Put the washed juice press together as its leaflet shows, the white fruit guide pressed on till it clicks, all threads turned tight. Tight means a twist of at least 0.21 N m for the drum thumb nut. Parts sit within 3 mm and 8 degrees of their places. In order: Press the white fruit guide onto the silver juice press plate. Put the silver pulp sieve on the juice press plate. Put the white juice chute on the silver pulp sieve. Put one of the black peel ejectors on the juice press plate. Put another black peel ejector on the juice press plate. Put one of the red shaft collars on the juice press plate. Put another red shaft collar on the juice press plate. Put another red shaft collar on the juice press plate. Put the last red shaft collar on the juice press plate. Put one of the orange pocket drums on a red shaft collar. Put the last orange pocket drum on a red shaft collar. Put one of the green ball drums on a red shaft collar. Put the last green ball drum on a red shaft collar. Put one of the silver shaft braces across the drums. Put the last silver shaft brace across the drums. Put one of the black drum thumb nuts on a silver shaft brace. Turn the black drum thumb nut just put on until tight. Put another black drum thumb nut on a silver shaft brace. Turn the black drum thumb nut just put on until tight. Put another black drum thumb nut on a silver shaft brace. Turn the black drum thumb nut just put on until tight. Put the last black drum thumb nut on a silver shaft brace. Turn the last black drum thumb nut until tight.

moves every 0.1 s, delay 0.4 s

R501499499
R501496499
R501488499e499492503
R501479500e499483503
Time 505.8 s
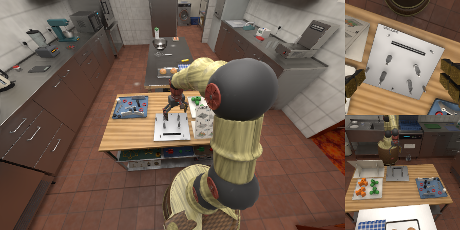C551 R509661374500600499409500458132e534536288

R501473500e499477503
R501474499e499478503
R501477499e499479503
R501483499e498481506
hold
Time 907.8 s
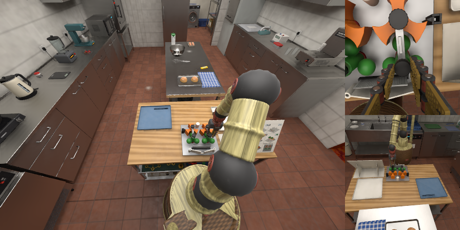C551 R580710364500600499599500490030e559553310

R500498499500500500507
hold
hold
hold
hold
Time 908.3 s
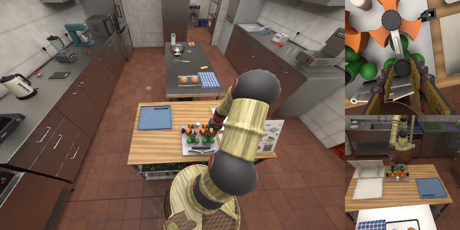C551 R580710364499600499599500484030e560554310

R499499498500496500500
R499498498500477500500
R499498499501457500500
R500498499501444500500
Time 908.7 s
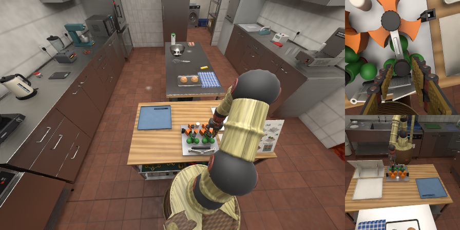C551 R580710364499600499599500484037e559554310

R500498498500442500500
R500498499500442500500
R499498499500442500500
R499498499500442500500
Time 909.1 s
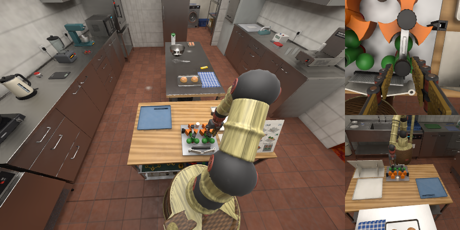C551 R580710364499600499597501523037e559553310

R499498498500442500500
R500498498500442500500
R500498498500441500500
R500498499500441500500
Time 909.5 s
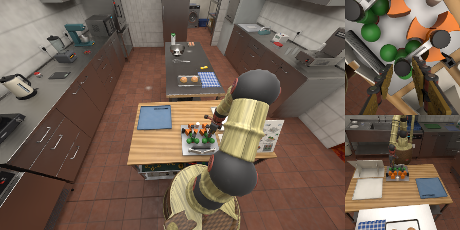C551 R580710364500600499550501586037e559553310

R500498499500442500500
R500498499500442500500
R499498499500442500500
R499498499500442500500
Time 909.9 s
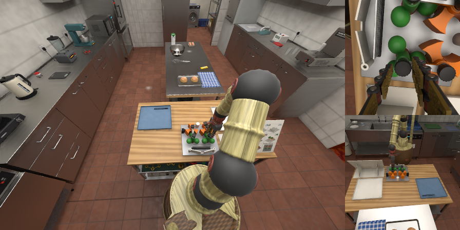C551 R580710364500600499472501596037e559553310

R499499499500442500500
R500499499500442500500
R500499499500442500500
R500498499500442500500
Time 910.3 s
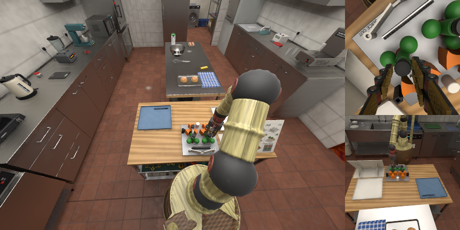C551 R580710364500600499411500546037e559553310

R500498498500442500500
R499498498500442500500
R499498498500442500500
R499498499500441500500
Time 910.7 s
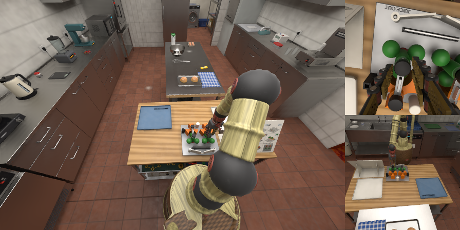C551 R580710364500600499405499468037e559553310

R500498499500441500500
R500499499500442500500
R500499499500442500500
R499499499500442500500
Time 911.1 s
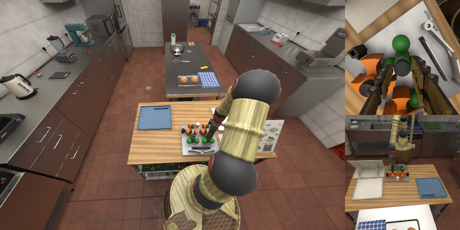C551 R580710364500600499458499409037e559553310

R499498498500446500500
R499498498500464500500
hold
hold
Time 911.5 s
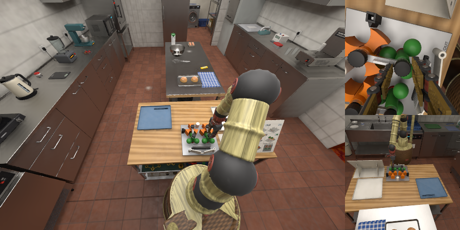C551 R580710364500600499537499407037e559553310

hold
R500498499501500500463
hold
R500498498500500500500
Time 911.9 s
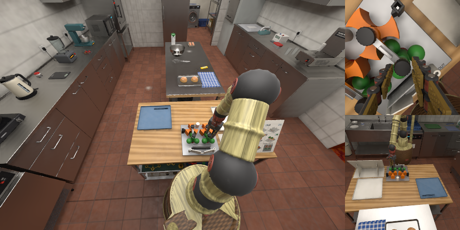C551 R580710364500600499572499430037e559553310

hold
hold
hold
hold
hold
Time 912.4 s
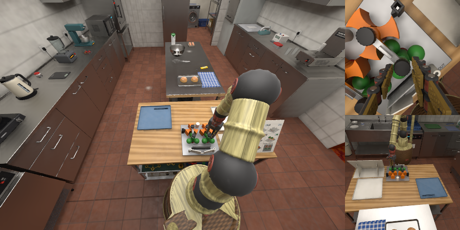C551 R580710364500600499572499431035e559553310

R500499499500512500500
R500499499500534500500
R500499499500551500500
R500499498500557500500
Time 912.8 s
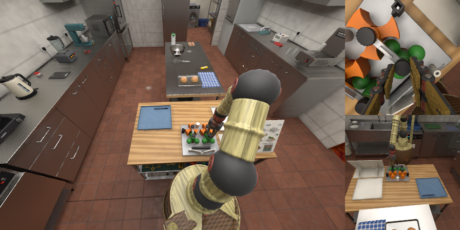C551 R580710364500600499572500430030e559553310

R500499498500558500500
R500499498500559499500
R500499498500559499500
R500499498500558500500
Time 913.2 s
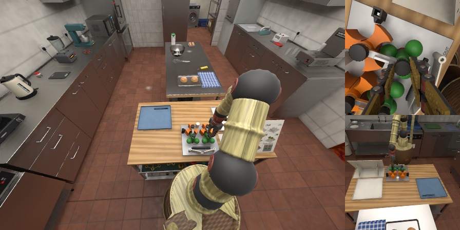C551 R580710364499600499531499405029e559553310

R500499498500558500500
R500499498500558500500
R500499498500558500500
R500499498500558500500
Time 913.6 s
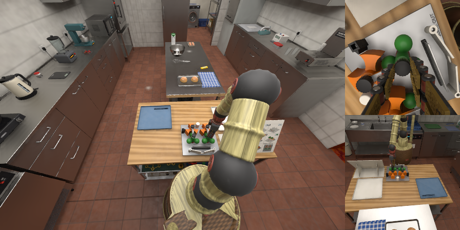C551 R580710364500600499452499412029e559553310

R500499498500559500500
R500499498500559500500
R499499498500558500500
R499499498500558500500
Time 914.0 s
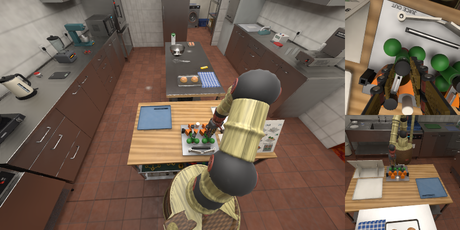C551 R580710364500600499403499474029e559553310

R499499498500558500500
R499499498500559500500
R499499498500559500500
R499499498500559500500
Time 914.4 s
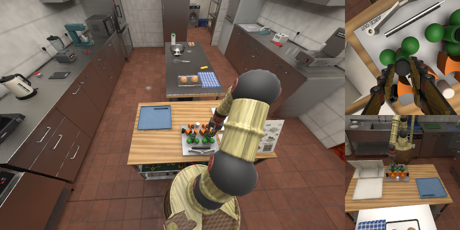C551 R580710364500600499414500552029e559553310

R499499498500559500500
R499499499500559500500
R500500499500560500500
R500500499500560500500
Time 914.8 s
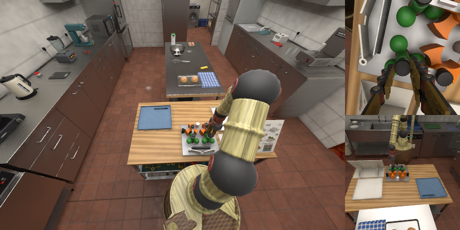C551 R580710364500600499478501598030e559553310

R500500498500560499500
R500500499500560499500
R500500498500560500500
R500501498500559500500
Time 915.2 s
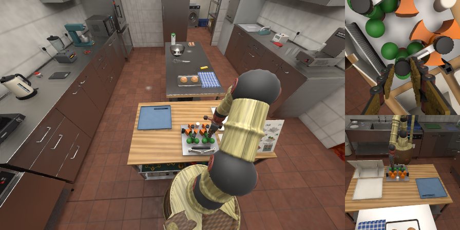C551 R580710364499600499555501583030e559553310

R500501498500548500500
R500501498500526500500
R500501499500509500500
hold
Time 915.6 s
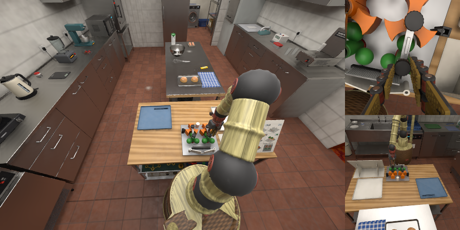C551 R580710364500600499598500518030e559553310

hold
R500501499500501500531
hold
hold
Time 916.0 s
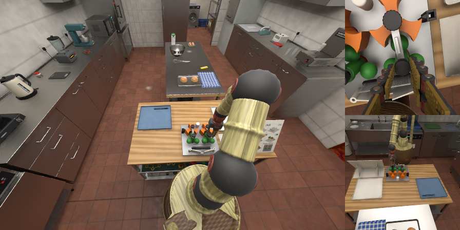C551 R580710364500600499599500485029e559553310

hold
hold
hold
hold
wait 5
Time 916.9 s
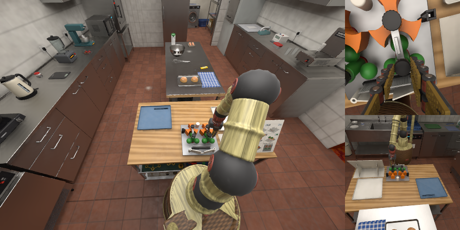C551 R580710364499600499599500485033e559553311

R499496498
R500486499
R500475499
R500464498
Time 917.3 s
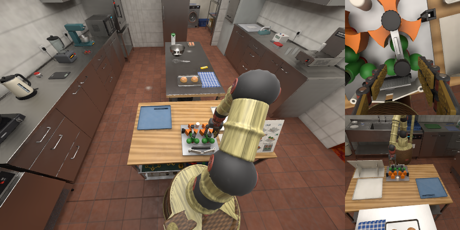C551 R580710364500600499599500484060e559554310

R501461496500501500500
R507460493500502500500
R513462487500504500500
R521467480500507500500
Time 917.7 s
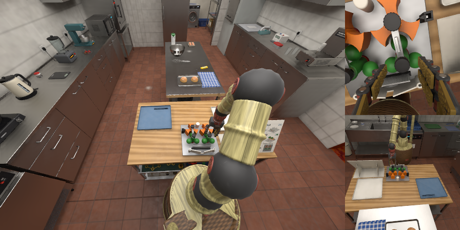C551 R580704364500600499599500484060e558551307

R527473475500510500500
R532479470499511500500
R534483469499512500500
R535485468499512499500
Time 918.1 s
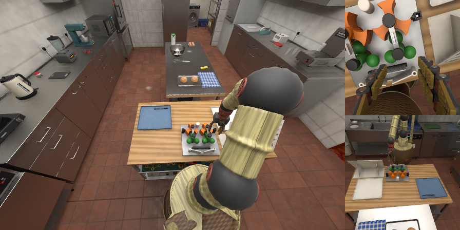C551 R583689361500600500598500481060e555544296

R535486467499512499500
R535485467499512499500
R535485467499512499500
R532486470499511499500
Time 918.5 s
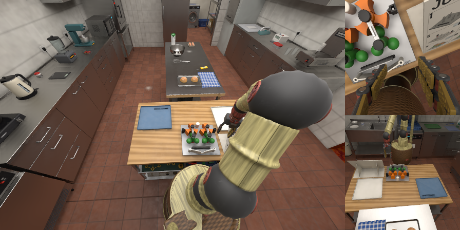C551 R596681350499600500594501465060e555540287

R528488473499510499500
R522491480499507499500
R515493485499505499500
R508496492
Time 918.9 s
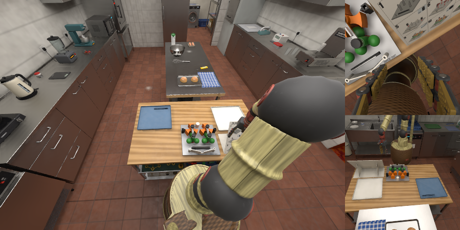C551 R610676338499600500587501451060e556539280

hold
hold
hold
hold
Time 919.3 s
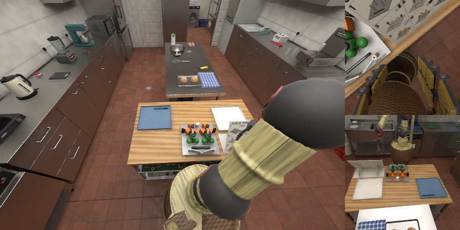C551 R617673331499600500582500443060e557538277

hold
hold
hold
hold
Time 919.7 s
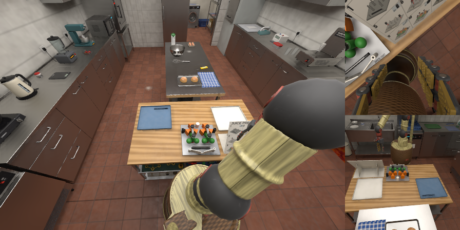C551 R618673331500600499582500442060e557538277

hold
hold
hold
hold
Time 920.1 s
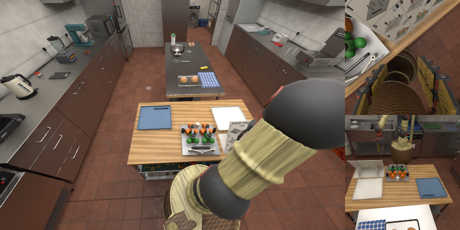C551 R618673331500600499582500442060e557538277

hold
hold
hold
hold
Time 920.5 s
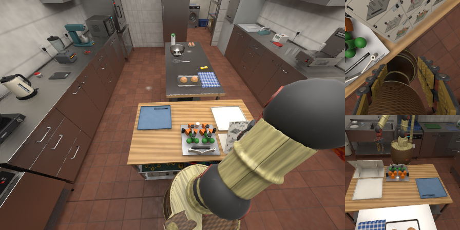C551 R618673331500600499582500442060e557538277

done
